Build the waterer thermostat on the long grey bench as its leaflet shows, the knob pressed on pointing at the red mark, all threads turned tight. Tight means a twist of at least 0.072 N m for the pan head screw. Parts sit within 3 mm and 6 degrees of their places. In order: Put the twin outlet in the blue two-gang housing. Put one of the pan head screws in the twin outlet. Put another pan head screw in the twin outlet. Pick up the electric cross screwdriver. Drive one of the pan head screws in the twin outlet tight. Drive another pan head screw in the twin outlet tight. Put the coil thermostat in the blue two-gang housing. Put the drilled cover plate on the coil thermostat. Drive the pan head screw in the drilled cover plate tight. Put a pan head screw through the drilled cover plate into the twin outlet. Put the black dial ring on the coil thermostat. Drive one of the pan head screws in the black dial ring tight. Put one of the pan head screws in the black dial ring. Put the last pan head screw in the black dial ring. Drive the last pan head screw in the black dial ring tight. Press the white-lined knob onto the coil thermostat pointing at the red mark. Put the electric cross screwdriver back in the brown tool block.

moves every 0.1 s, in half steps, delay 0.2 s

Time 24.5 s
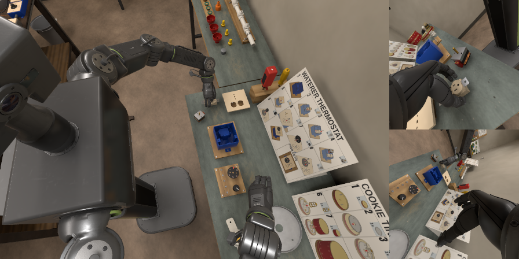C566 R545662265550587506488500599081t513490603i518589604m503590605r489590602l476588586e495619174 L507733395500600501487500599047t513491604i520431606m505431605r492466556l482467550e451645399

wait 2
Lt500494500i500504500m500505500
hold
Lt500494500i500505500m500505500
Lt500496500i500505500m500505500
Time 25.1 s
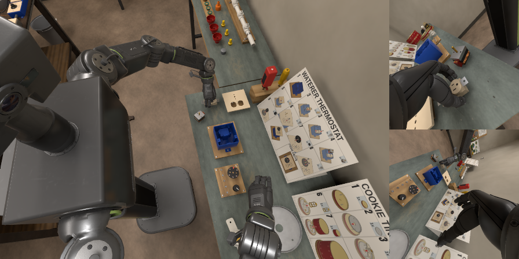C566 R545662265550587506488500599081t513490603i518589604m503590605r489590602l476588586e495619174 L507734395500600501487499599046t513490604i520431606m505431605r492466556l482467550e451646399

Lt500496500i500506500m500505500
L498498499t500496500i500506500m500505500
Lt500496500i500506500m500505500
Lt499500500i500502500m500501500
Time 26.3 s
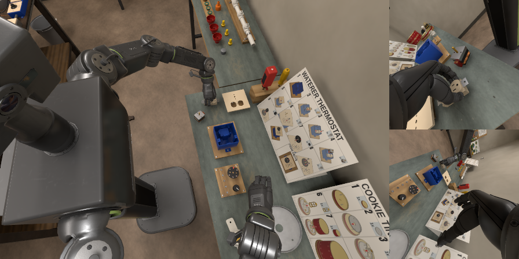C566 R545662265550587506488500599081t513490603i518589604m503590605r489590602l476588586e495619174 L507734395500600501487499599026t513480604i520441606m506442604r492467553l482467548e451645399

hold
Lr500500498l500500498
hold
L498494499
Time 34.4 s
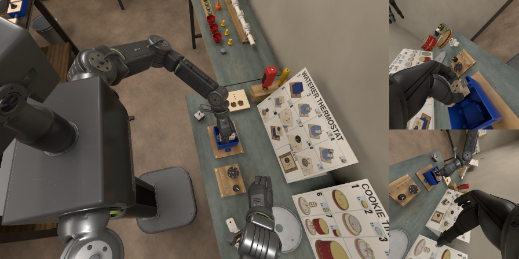C566 R545662265550587506488500599081t513490603i518589604m503590605r489590602l476588586e495619174 L524712335510599498476505597026t512482605i520443606m505443605r491464547l482465543e458644397

L497502497498496487500
L497502497497496489500
hold
hold
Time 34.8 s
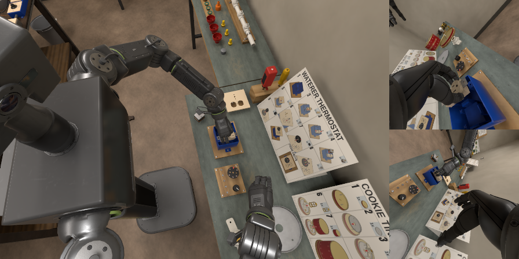C566 R545662265550587506488500599081t513490603i518589604m503590605r489590602l476588586e495619174 L524713334518598497473508596026t512482605i520443605m505443605r491464547l482465543e455645398

hold
hold
L498500499
L501504498501502503500
L501506498
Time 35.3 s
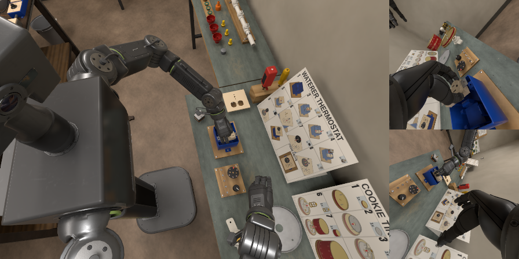C566 R545662265550587506488500599081t513490603i518589604m503590605r489590602l476588586e495619174 L524713334521598497473509596026t512482605i520443605m505443605r491464547l482465543e454645398

L500506500
L498504499
hold
hold
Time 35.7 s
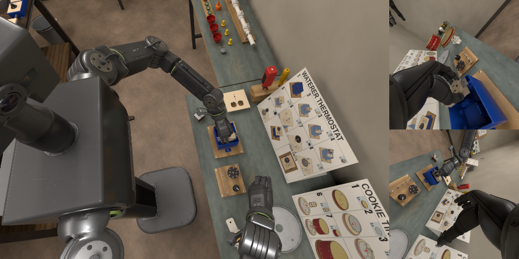C566 R545662265550587506488500599081t513490603i518589604m503590605r489590602l476588586e495619174 L524714334519598497473508596026t512482605i520443605m505443605r491464547l482465543e455646397

Li498510497m500512494
hold
hold
L498506499
L498514499
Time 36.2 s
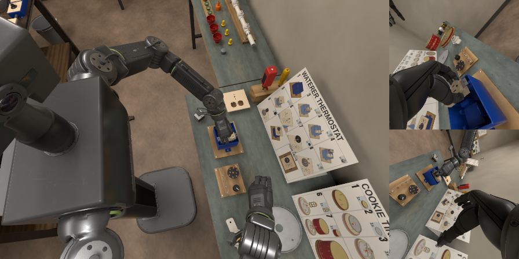C566 R545662265550587506488500599081t513490603i518589604m503590605r489590602l476588586e495619174 L524714334519598497474508596026t512482605i520443605m505443604r491464547l482465543e455646397

L497520501
L497520501
L497516501
L498512499
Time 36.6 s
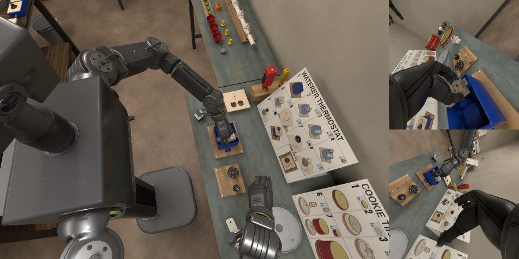C566 R545662265550587506488500599081t513490603i518589604m503590605r489590602l476588586e495619174 L524716334519598497474508596026t512482605i520443605m505443604r491464547l482465543e455647397

hold
hold
hold
hold
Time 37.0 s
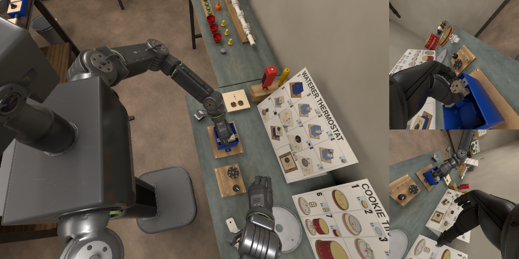C566 R545662265550587506488500599081t513490603i518589604m503590605r490590602l476588586e495619174 L524718334519598497474508596026t512482605i520443605m505443604r491464547l482465543e455648396

Lt500488498i500505499m500506498
Lt500501500i500501500m500501500
Li500499500m500499500
Lt500501500i500498500m500498500
Lt500501500i500497500m500498500
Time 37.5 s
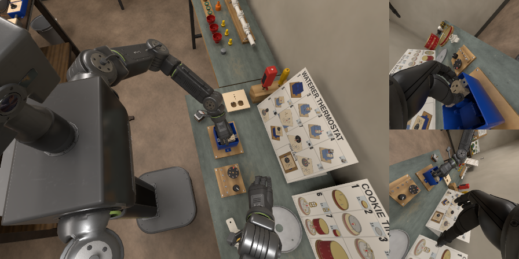C566 R545662265550587506488500599081t513490603i518589604m503590605r489590602l476588586e495619174 L524718334519598497474508596028t512484605i520442605m505442604r491464547l482465543e455648396

Lt500502500i500496500m500497500
Lt500505499i500492500m500494500r500501503l500501502
Lt501503499i500491500l501502503
Lt501502500i500490501m500496501r500502506l501502505
Li500489501r500500504l500500503
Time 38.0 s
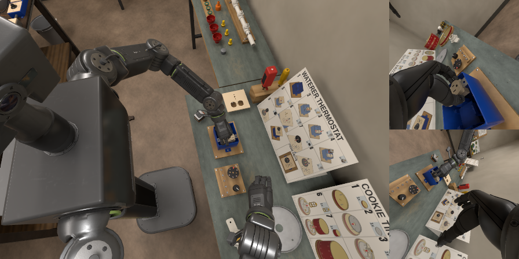C566 R545662265550587506488500599081t513490603i518589604m503590605r489590602l476588586e495619174 L524718334519598497474508596036t512487604i520440604m505437604r491465548l481465544e455648396

L499496497t500499501i500489501r500500502l500500502
L499492496t500499500i500489501r500500502l500500501
L499482496i501488501l500500501
L499470496l500500501
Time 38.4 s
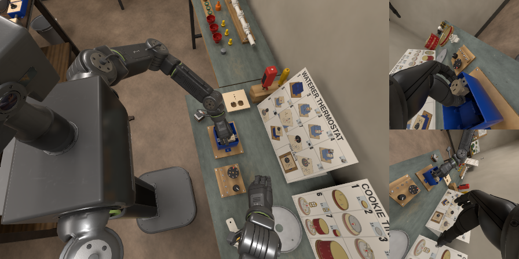C566 R545662265550587506488500599081t513490603i518589604m503590605r489590602l476588586e495619174 L524718335519598497474508596039t513488605i519438605m505434605r491466552l482467548e455648396

L499456497i501493500r500500502l500500501e503476516
L498440499i500504500
L496438501i500507500l501500501
L496446501
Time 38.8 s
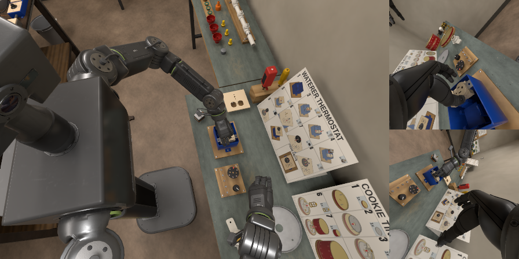C566 R545662265550587506488500599081t513490603i518589604m503590605r489590602l476588586e495619174 L524714334519598497474508596044t513487604i520427606m505434605r491466554l481467549e455646397

L497462501
hold
hold
hold
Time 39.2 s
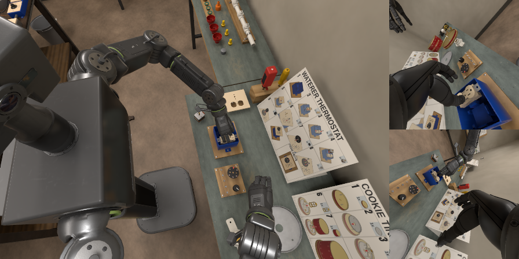C566 R545662265550587506488500599081t513490603i518589604m503590605r489590602l476588586e495619174 L524705334520598497474508596040t513487604i520434606m505434605r491466555l482467550e455642400

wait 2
Lt500503500i499497500m500503498
Lt499510501i497489501m499517489
Lt500517500i495482499m499524476
Lt500520499i495481498m500524465
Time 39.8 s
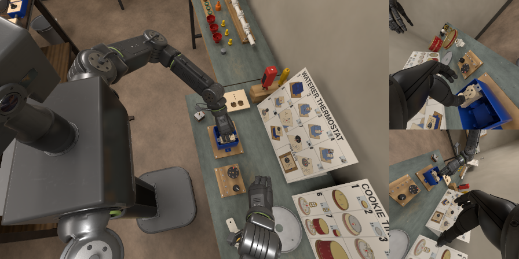C566 R545662265550587506488500599081t513490603i518589604m503590605r490590602l476588586e495619174 L524705334519598497474508596041t513488604i520432606m505436604r491466555l482467550e455641400

Li495488497m501514471
Lt500508498i498494498m501505481
Li498499499m501502494
Lm500500496
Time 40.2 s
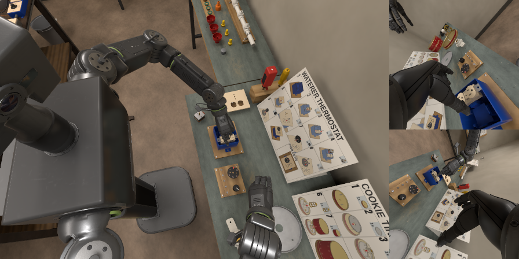C566 R545662265550587506488500599081t513490603i518589604m503590605r489590602l476588586e495619174 L524705334519598497474508596058t512509604i514412604m505463568r491466555l482467550e455641400

hold
hold
L498498493498496499500t500494501i500502500
L497498484496490501500t500490499i500507497
L495500469493478502500t500486494i500511491
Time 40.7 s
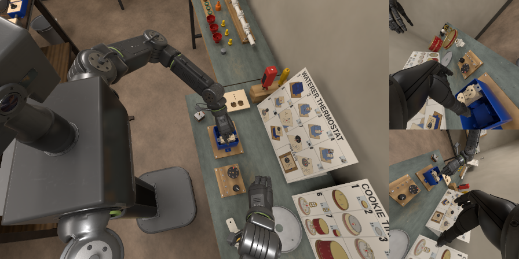C566 R545662265550587506488500599081t513490603i518589604m503590605r489590602l476588586e495619174 L524705334519598497473508596058t512510603i512414605m505464563r491466555l482467550e455641400

L495500456491470503500t500485487i500509489
L494498446489462503500t500489488i500509488
L494498439489458503500t501489492i501510493
L493502437487456502500t501491497i501511496
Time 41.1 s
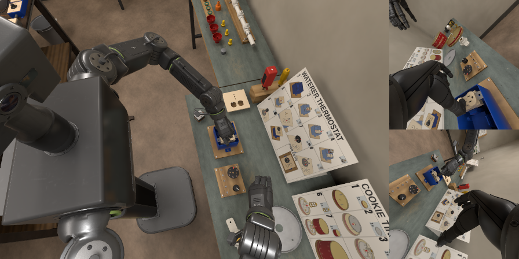C566 R545662265550587506488500599081t513490603i518589604m503590605r489590602l476588586e495619174 L524705329518598496462511592035t513493596i513427597m505464563r491466555l482467550e454643399

L495508437489456503500t501488499i501509499
L495524436495464503500t501490500
L495544431503474505500i501505500
L495568429512484508500t500501500i500501500
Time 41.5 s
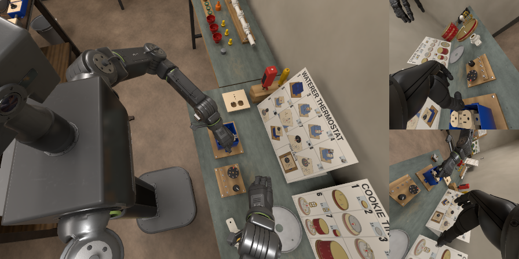C566 R545662265550587506488500599081t513490603i518589604m503590605r489590602l476588586e495619174 L523706319518598494442515580017t514481590i514440591m505464563r491466555l482467550e452651394

L494586427518492510500t500503499i501505498m500500499r500500499
L495594431520496511500t500502500i500502500m500499500r500501500
L494592439518498510500t500501500m500499500r500501500
L494574458513500506500t500494499i500505499m500500499r500500499l500500499
